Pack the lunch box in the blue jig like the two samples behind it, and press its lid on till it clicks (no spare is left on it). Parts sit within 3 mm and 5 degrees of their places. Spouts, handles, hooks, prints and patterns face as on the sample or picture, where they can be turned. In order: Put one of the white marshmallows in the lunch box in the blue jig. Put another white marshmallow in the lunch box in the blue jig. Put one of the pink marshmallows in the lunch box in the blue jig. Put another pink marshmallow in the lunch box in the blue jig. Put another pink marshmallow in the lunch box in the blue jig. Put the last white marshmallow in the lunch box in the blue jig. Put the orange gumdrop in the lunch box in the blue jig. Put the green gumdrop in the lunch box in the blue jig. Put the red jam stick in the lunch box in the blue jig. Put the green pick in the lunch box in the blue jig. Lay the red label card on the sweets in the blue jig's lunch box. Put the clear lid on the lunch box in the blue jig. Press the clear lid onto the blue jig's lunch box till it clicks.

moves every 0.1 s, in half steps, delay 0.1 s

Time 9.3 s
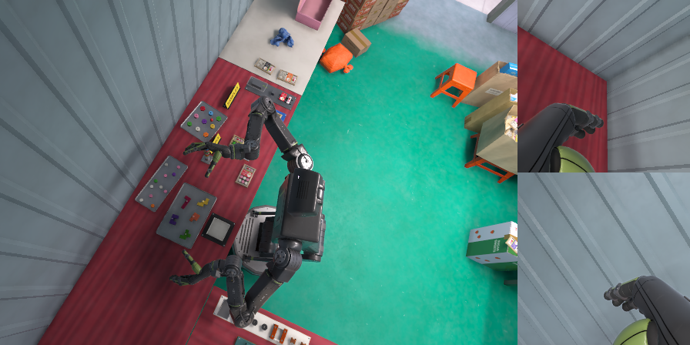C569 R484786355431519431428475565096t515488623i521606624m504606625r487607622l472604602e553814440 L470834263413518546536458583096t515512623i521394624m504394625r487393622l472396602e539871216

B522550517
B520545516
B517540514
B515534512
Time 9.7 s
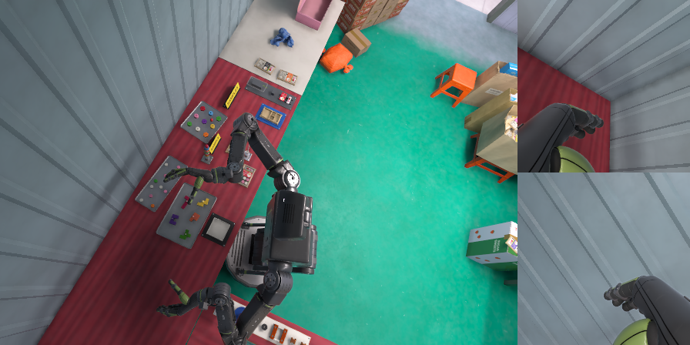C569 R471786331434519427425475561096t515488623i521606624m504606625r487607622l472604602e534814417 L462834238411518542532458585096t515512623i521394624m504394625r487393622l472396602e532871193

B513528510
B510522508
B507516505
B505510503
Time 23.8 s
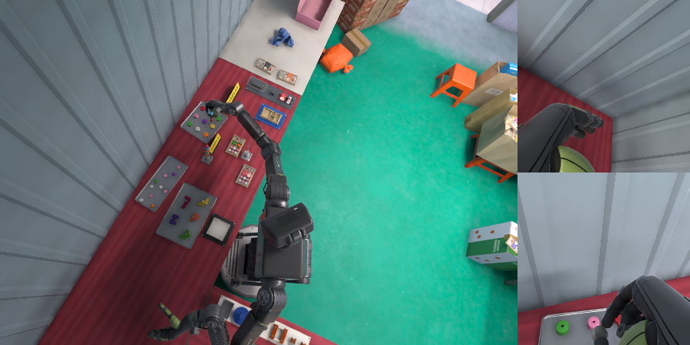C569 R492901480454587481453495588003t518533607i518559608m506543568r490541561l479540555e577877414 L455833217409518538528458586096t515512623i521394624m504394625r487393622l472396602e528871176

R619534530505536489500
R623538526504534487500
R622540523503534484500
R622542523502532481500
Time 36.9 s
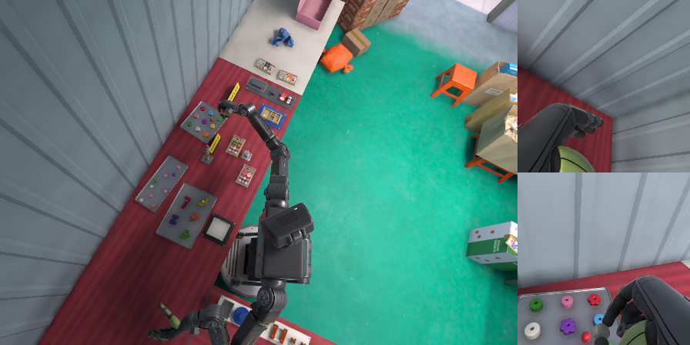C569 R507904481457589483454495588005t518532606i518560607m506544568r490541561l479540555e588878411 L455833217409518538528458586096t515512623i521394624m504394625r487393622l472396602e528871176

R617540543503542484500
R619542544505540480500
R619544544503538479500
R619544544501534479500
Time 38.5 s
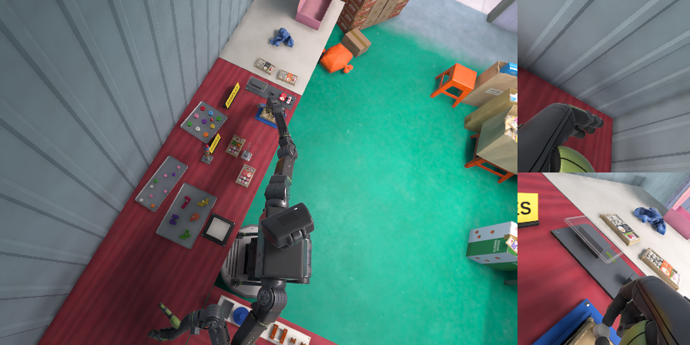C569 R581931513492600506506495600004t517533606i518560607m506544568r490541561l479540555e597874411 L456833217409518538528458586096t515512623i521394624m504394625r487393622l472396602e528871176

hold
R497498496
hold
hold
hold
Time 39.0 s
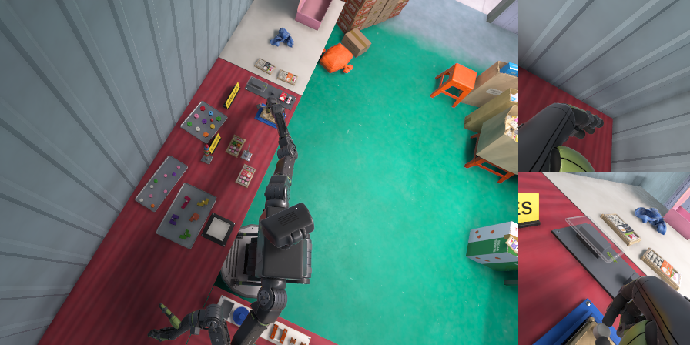C569 R580931512492600506506495600004t517533606i518560608m506544568r490541561l479540555e597874411 L456833217409518538528458586096t515512623i521394624m504394625r487393622l472396602e528871176

R499502497
R502508496
R502510496
R501508498
R498504499
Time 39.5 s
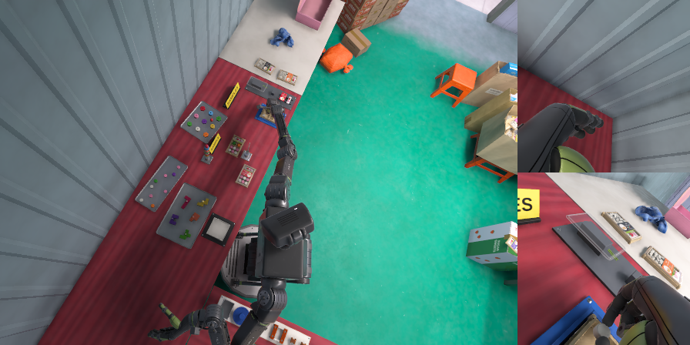C569 R581933512492600505506495600004t517533606i518560608m506544568r490541561l479540555e596875411 L456833217409518538528458586096t515512623i521394624m504394625r487393622l472396602e528871176

R498502499t500501500
Rt500501500i500499500
Rt500499500i500501500
Rt500497501i500503500
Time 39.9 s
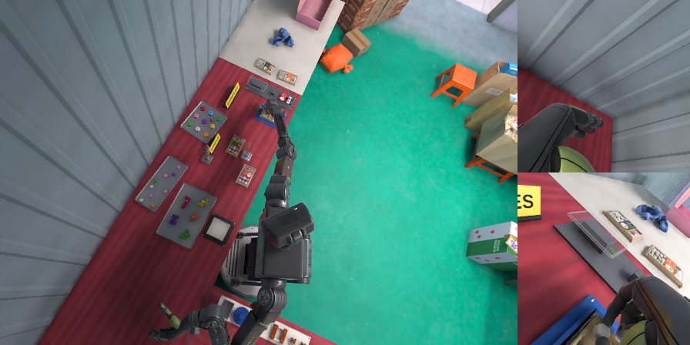C569 R580935512492600506506495600004t517533606i518560608m506544568r490541561l479540555e595875411 L456833217409518538528458586096t515512623i521394624m504394625r487393622l472396602e528871176

Rt500497501
Rt500498500
R501496498t500497499i499504500m500500502r500500502l500500501
R501490498m500500504l500500502
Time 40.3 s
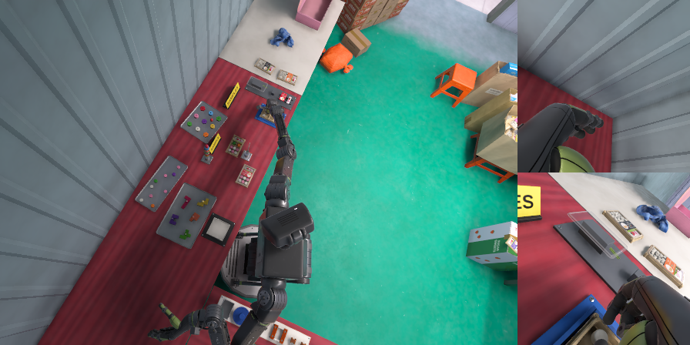C569 R580934512492600506506495600008t517530607i518563608m506544568r490541561l479540555e596875411 L456833217409518538528458586096t515512623i521394624m504394625r487393622l472396602e528871176

R499484497t500498500m500500505r500499503
Rr500500502l500500502
Rm500500502r500500502
Rr500500502
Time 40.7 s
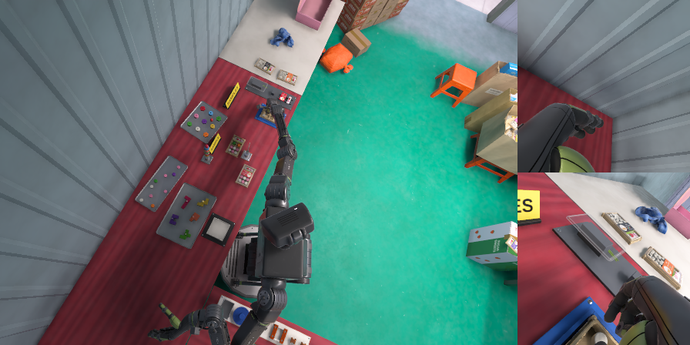C569 R580933512492600506506495600013t517528606i517567608m506544573r490540564l478540557e596874411 L456833217409518538528458586096t515512623i521394624m504394625r487393622l472396602e528871176

Rl500499501
R501496498t499494500i499506500
R502492496t498485506i498517507
R501488494498500499500t498485508i498515507l501499501
R500488487494500499500t498489506i499510505
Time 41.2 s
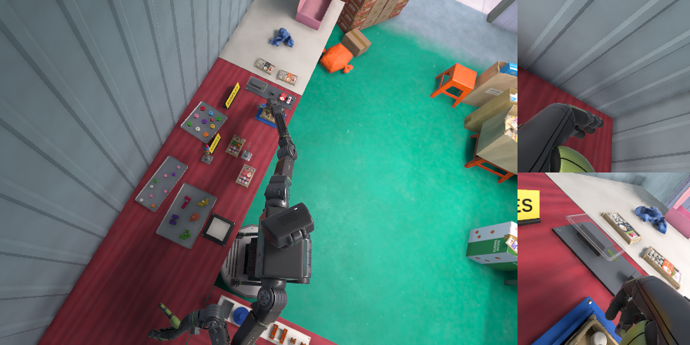C569 R580933512492600506506495600017t516525606i517570608m506544574r490540566l478539559e597875411 L456833217409518538528458586096t515512623i521394624m504394625r487393622l472396602e528871176

R499492479492500498500
R501496474490500497500t500498501
R502496472490500497500
R501496474492500498500
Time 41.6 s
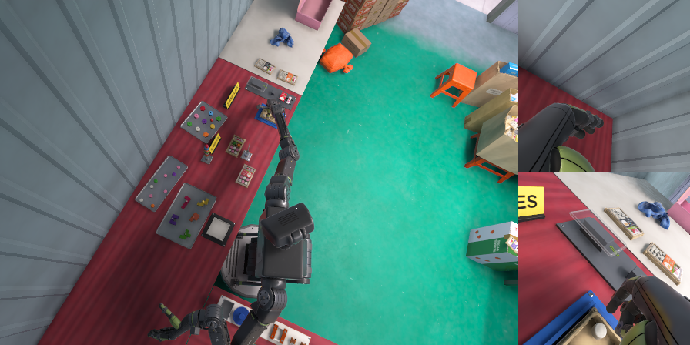C569 R581931508493600500506500600038t514511614i515583615m506544574r490540566l479539560e599875410 L456833217409518538528458586096t515512623i521394624m504394625r487393622l472396602e528871176

R501496476492500498500
R500498482494500499500
R501498489
R501498494
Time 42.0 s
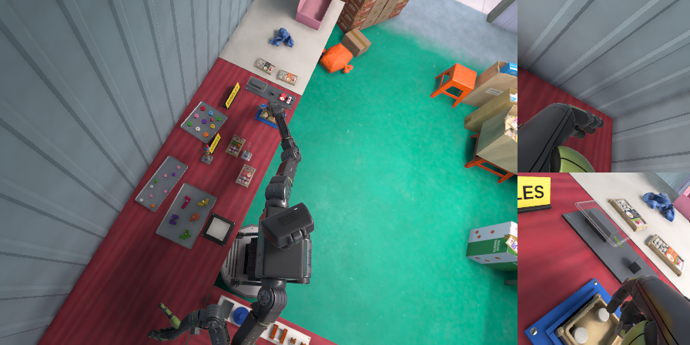C569 R581931503494600494506506600038t515510614i515583615m506544574r490540566l479539560e602876408 L456833217409518538528458586096t515512623i521394624m504394625r487393622l472396602e528871176

hold
R499500497
R499506497
R499508497
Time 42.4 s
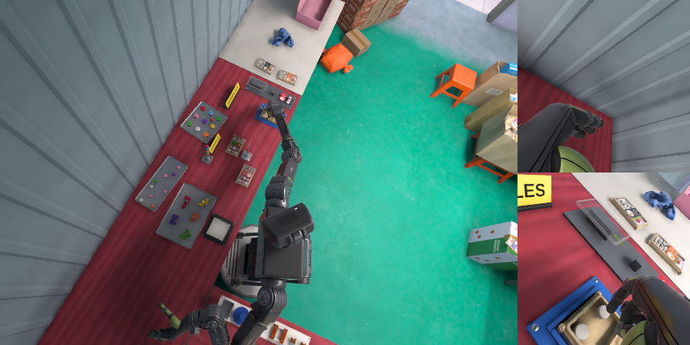C569 R581931503494600494506506600038t515510614i515583615m506544574r490540566l479539560e603876408 L456833217409518538528458586096t515512623i521394624m504394625r487393622l472396602e528871176

R501508498
R498504499
hold
R496498498498500499500
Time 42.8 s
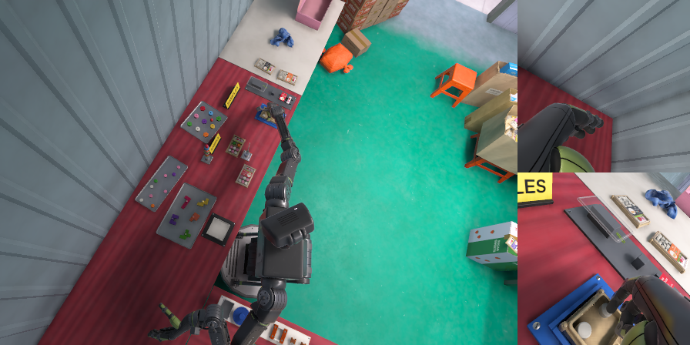C569 R581933503494600494506506600038t515510614i515583615m506544574r490540566l479539560e602877408 L456833217409518538528458586096t515512623i521394624m504394625r487393622l472396602e528871176

R496496498
R496496500
R496498500
R496498498
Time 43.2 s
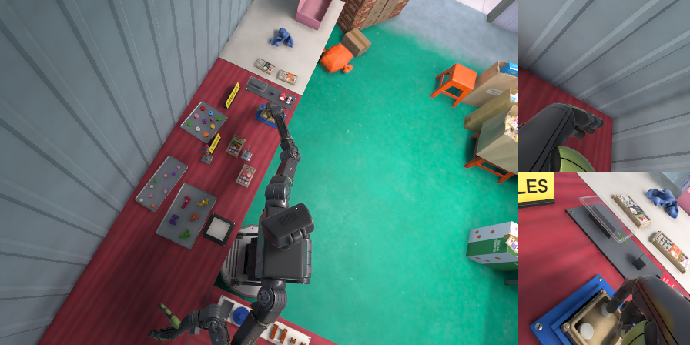C569 R580933503495600493506507600038t515510614i515583615m506544574r490540566l479539560e601876408 L456833217409518538528458586096t515512623i521394624m504394625r487393622l472396602e528871176

R497496496
R499492497
R500486500
R501478503
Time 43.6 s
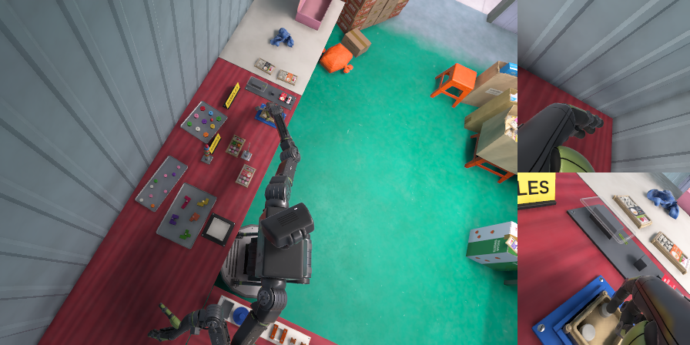C569 R580933503495600493507507600038t515510614i515583615m506544574r490540566l479539560e601876408 L456833217409518538528458586096t515512623i521394624m504394625r487393622l472396602e528871176

R501476507
R504482515
R509490522
R508494524
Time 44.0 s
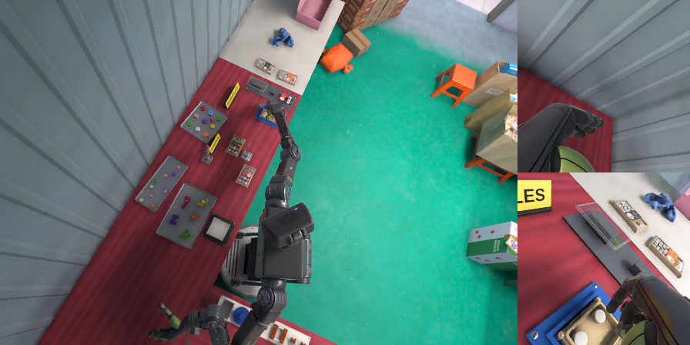C569 R580929505495600493507507600038t515510614i515583615m506544574r490540566l479539560e600874410 L456833217409518538528458586096t515512623i521394624m504394625r487393622l472396602e528871176

R507496519
R503496508
hold
hold
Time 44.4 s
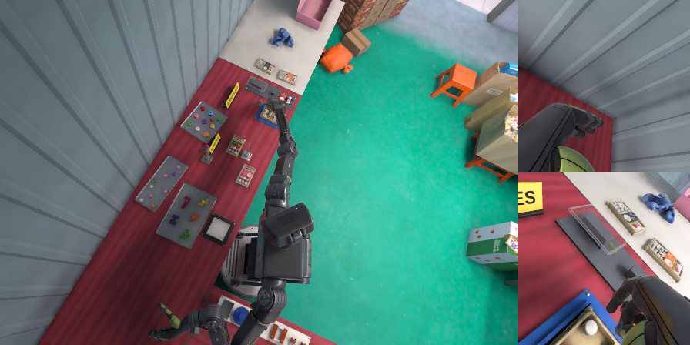C569 R581929509494600493506507600038t515510614i515583615m506544574r490540566l479539560e596870414 L456833217409518538528458586096t515512623i521394624m504394625r487393622l472396602e528871176

R501498498
hold
R493490497t502511492i502488493
R477476491t502512492
R454464485501500503500t501510493i501490494e513500495
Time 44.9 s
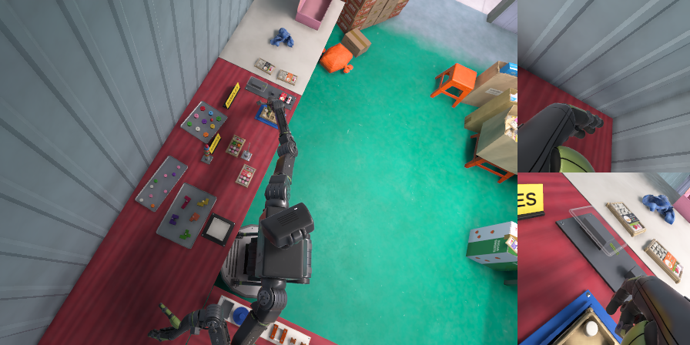C569 R580928509495600493506507600029t516516611i516576611m506544574r490540566l479539560e596870413 L456833217409518538528458586096t515512623i521394624m504394625r487393622l472396602e528871176

R426454478500500509500t501505498i501493499
R404448474501498516500t500501500i500495500
R388444471502494523500t500501500
R382444468502490528500t500503500
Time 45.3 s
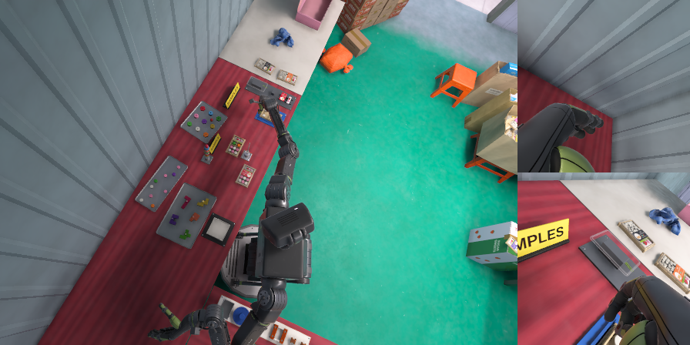C569 R563918505486599495505506600018t517523607i517567608m506544574r490540566l479539560e598872412 L456833217409518538528458586096t515512623i521394624m504394625r487393622l472396602e528871176

R382444468500486527500t500504500
R382444468501482525500t500501499i500498499e476500508
R382444468501478525500t500501499i500497499m500500498r500500498l500501498e474494512
R381446465500476522500i500499500m500500501r499500500l500501500
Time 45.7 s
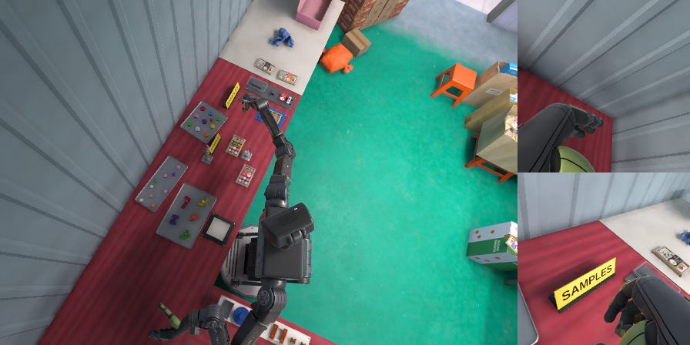C569 R536907498468595493493505600014t517526606i517566608m506544574r490540566l479539560e594874412 L455833217409518538528458586096t515512623i521394624m504394625r487393622l472396602e528871176

R381446465499476520500t500502500i500499500m500500499r500500498l500500499
R385452463500474518500i500502500m500500502r500500501l500500501
R393462460500474513500t501501501m500500501
R400474445499476511500l500500501
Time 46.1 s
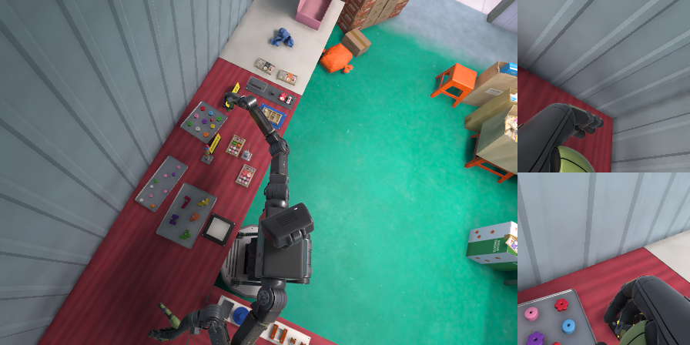C569 R510897490458590486474503596012t517528606i518566607m506544574r490540565l479539559e586871416 L455833217409518538528458586096t515512623i521394624m504394625r487393622l472396602e528871176

R412486424501474507500
R421494406502472505500e492514494
R423498397503472504500e494512495
R422498389504472502500
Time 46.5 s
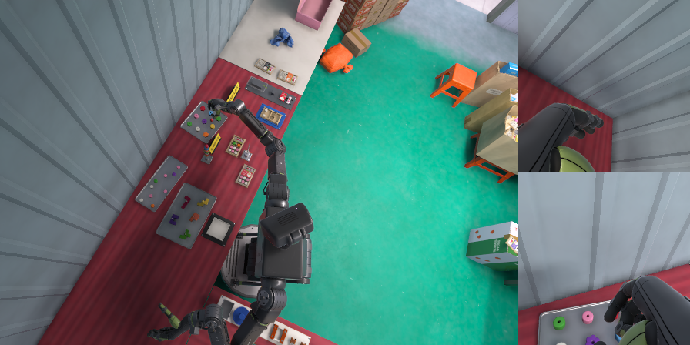C569 R493894476457588479458501591013t518528607i518567607m506544574r490540566l479539560e581871416 L455833217409518538528458586096t515512623i521394624m504394625r487393622l472396602e528871176

R423496388505472498500
R423498388509472495500
R425500389511474492500
R428508388511476490500
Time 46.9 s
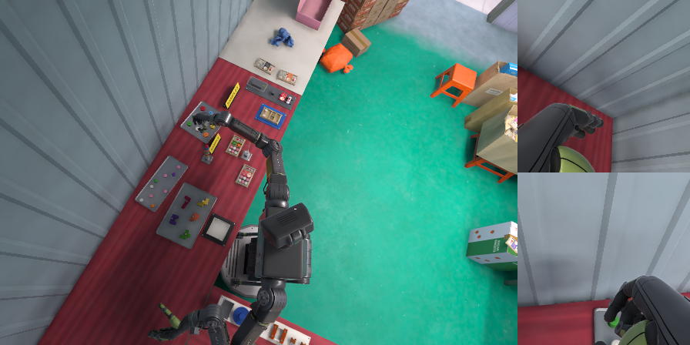C569 R476895452464590475440498580013t518528607i518567607m506544574r490540566l479539560e577872416 L455833217409518538528458586096t515512623i521394624m504394625r487393622l472396602e527871176

R429518388514478489500
R434534393516478490500
R440552403517482488500
R452574415518486486500
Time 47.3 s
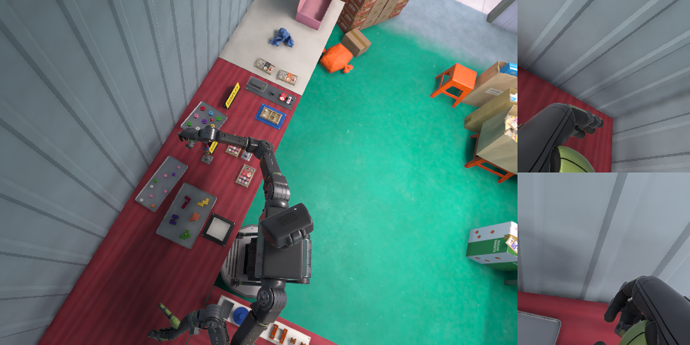C569 R459901426477595480425496567013t518528607i518567607m506544574r490540566l479539560e565873415 L455833217409518538528458586096t515512623i521394624m504394625r487393622l472396602e527871177

R464590432519490487500
R480598450519494489500
R492598465517498488500
R499586479513500491500
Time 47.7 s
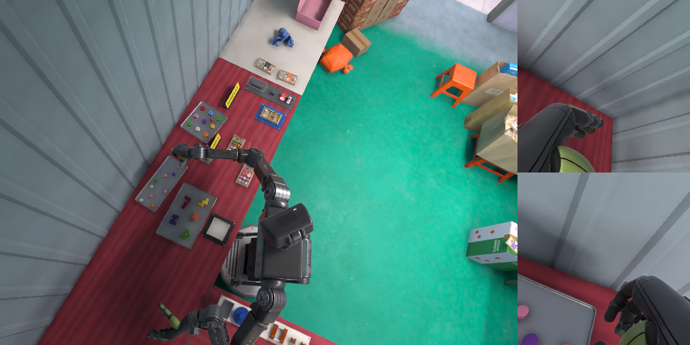C569 R453918414486599491421495561013t518528607i518567607m506544574r490540566l479539560e555882407 L455833217409518538528458586096t515512623i521394624m504394625r487393622l472396602e528871176

R500560487
R502534492
R504514497
hold
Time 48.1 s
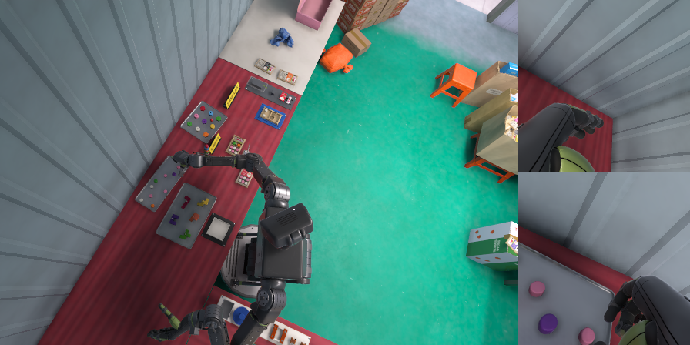C569 R453933411491600497421495561013t518528607i518567607m506544574r490540566l479539560e553888402 L455833217409518538528458586096t515512623i521394624m504394625r487393622l472396602e528871176

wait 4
R502496501
hold
hold
hold
R495510496
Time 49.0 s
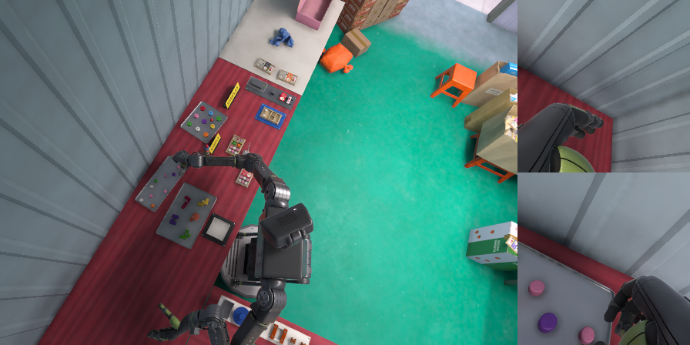C569 R453933411491600497421494561013t518528607i518567607m506544574r490540566l479539560e554888402 L455833217409518538528458586096t515512623i521394624m504394625r487393622l472396602e528871176

R491522491
R493528492
R497524496t500505500i500495501
R501514498
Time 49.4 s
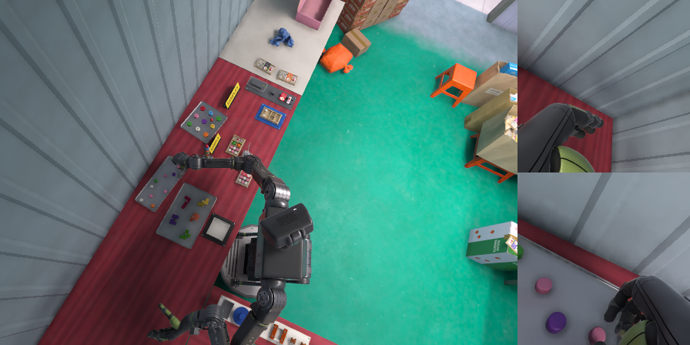C569 R451938410491600497421495561012t518528607i518567607m506544574r490540566l479539560e552889400 L455833217409518538528458586096t515512623i521394624m504394625r487393622l472396602e528871176

R503504499
Ri501494500
Rt500498499i501497498m500500499
Rt500499499m500500497r500500498l500500498
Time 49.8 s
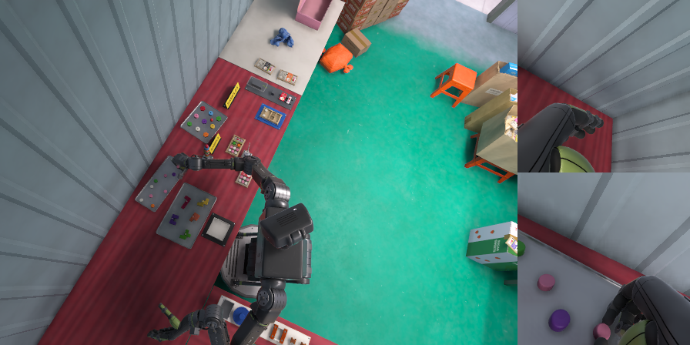C569 R451939410490599497421494561006t518532607i518561609m506544574r490540566l479539560e552890399 L455833217409518538528458586096t515512623i521394624m504394625r487393622l472396602e528871176

Rt500502498i500497498r500500497
Rm500500497l501500497
Ri500498500m500500497r500500497
R502496501r500501498l500501498
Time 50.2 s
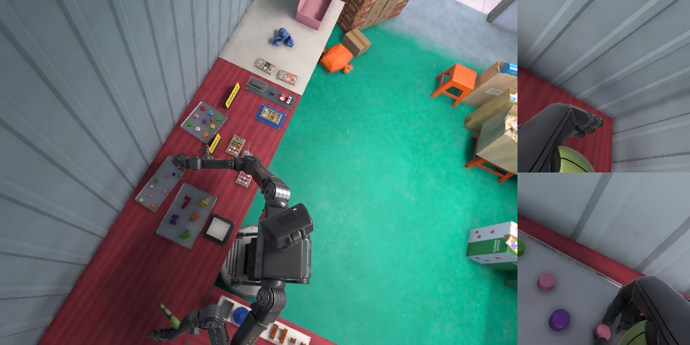C569 R451940410491600497421495561006t518532606i518560608m506544571r490540563l479539557e552890399 L455833217409518538528458586096t515512623i521394624m504394625r487393622l472396602e528871176

R502492501t500501500m500500498
R502476501r500501499
R502454501
R501426507496500503500
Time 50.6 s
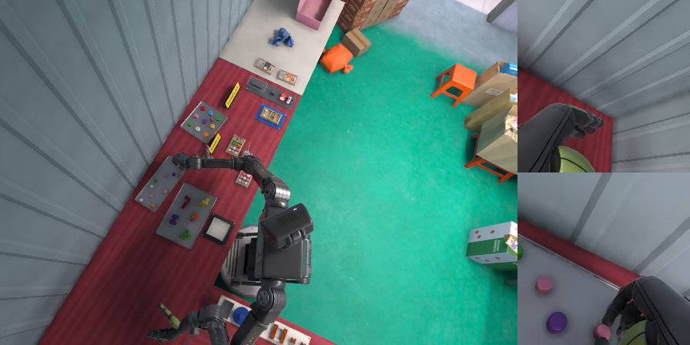C569 R451936410491600497421494561005t518532606i518560608m507544568r490541561l478540555e552889400 L455833217409518538528458586096t515512623i521394624m504394625r487393622l472396602e528871176

R503402512490500506500
R506384520486502511500e509460537
R509382527482506514500t500502499i500497499l501500499e513458537
R521392543481510516500
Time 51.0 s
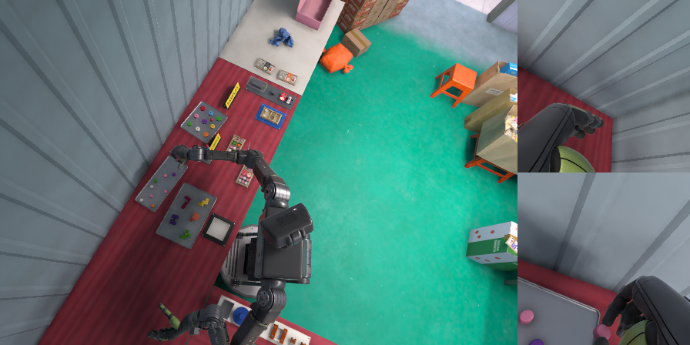C569 R451918413486599491422494562005t518532606i518560608m507544568r490541561l478540555e553883405 L455833217409518538528458586096t515512623i521394624m504394625r487393622l472396602e528871176

R535410561482512514500
R551434582482514514500
R562452596484518515500
R570470604487520514500
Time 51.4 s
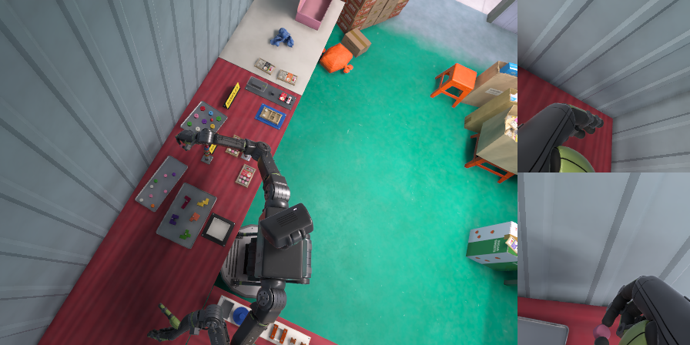C569 R459898428472594479429495570004t518533606i518560608m507544568r490541561l479540555e562875413 L455833217409518539529458586096t515512623i521394624m504394625r487393622l472396602e528871176

R572480608489522513500
R572490608492524512500
R572496608493524510500
R575498607494526508500
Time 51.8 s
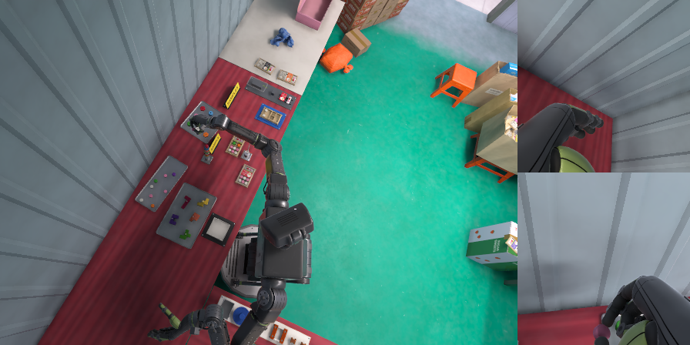C569 R474894451460589478443495582004t518533606i518560608m507544568r490541561l479540555e576872416 L455833217409518538528458586096t515512623i521394624m504394625r487393622l472396602e528871176

R578498606497526507500
R579498602499528502500
R581500599500528500500
R580502583503524499500
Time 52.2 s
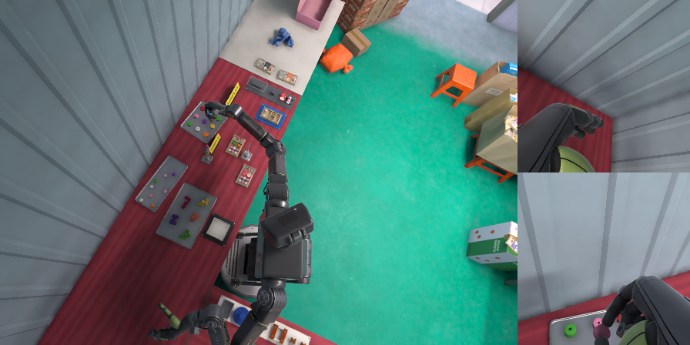C569 R490894475452586484460495592004t518533606i518560608m507544568r490541561l479540555e581873415 L455833217409518538528458586096t515512623i521394624m504394625r487393622l472396602e528871176

R582508564503522495500
R593522547503524493500
R606536538503526490500
R616548531502526487500
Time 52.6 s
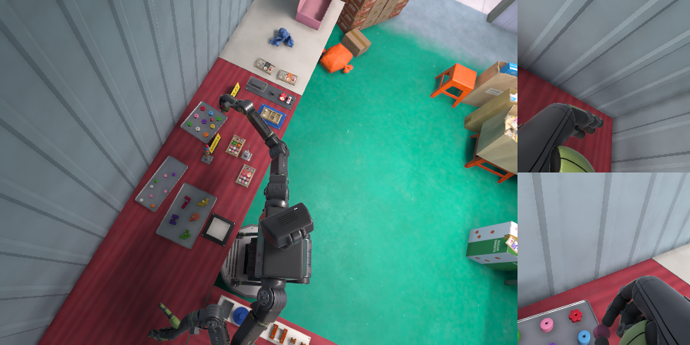C569 R506897488453588492474495596004t518533606i518560608m507544568r490541561l479540555e586875414 L455833217409518538528458586096t515512623i521394624m504394625r487393622l472396602e528871176

R616550527502524486500
R614552526504524482500e543512479
R614552526503522479500
R616554527502520477500
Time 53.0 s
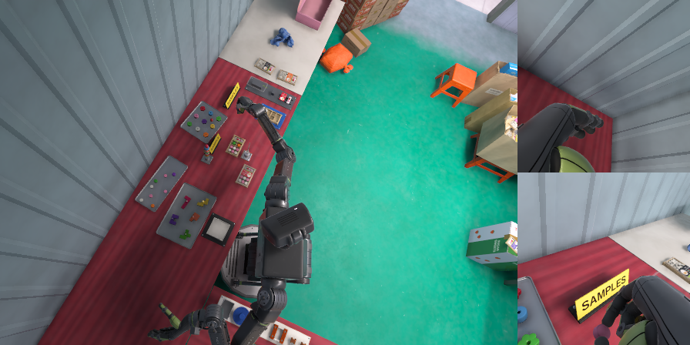C569 R532908495461592502492495600004t518533606i518560608m507544568r490541561l479540555e596879408 L456833217409518538528458586096t515512623i521394624m504394625r487393622l472396602e528871176

R614556526501518476500
R611554527499514475500
R610554526499510475500
R599548525500506478500
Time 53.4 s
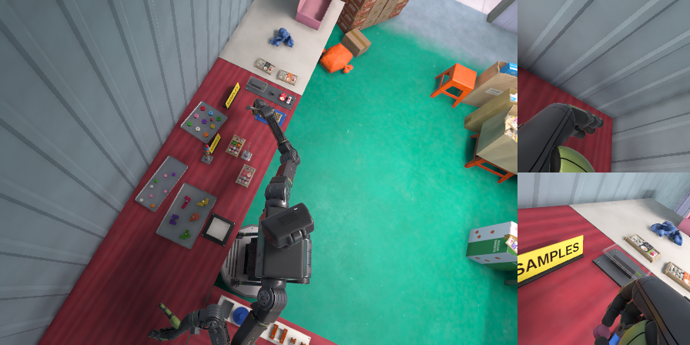C569 R561922502481598505505495600004t518533606i518560608m507544568r490541561l479540555e602880406 L456833217409518538528458586096t515512623i521394624m504394625r487393622l472396602e528871176

R584542525500502482500
R561532520501500489500
R537522516
R516510508
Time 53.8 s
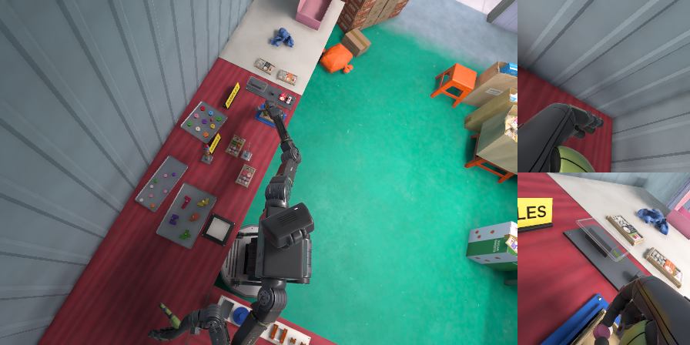C569 R576930507491599505506495600004t518533606i518560608m507544568r490541561l479540555e602877407 L456833217409518538529458586096t515512623i521394624m504394625r487393622l472396602e528871176

hold
hold
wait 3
R497498496
hold
